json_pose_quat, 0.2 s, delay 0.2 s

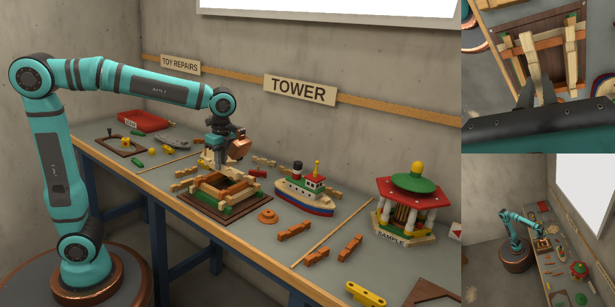R 537 -144 136, 0 1 -100, 92 40 1, 15. Base. Camera 155 -1129 636, 36 85 -40, 93 -38 4
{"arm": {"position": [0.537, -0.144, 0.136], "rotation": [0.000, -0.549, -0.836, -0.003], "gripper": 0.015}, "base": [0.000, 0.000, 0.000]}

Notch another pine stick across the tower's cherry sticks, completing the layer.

{"arm": {"position": [0.509, -0.164, 0.125], "rotation": [-0.001, -0.546, -0.838, 0.003], "gripper": 0.000}}
